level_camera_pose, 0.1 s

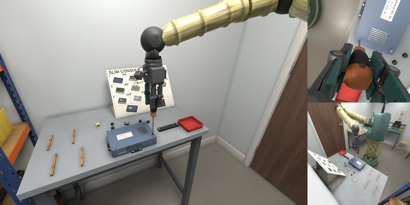R 1 254 524, 1 100 0, -47 0 89, 31. Base. Camera 472, 0 44 90, 100 -1 0
R500563381501600500453500589031 B500500500

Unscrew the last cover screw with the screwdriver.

R500564382501600501418501558022
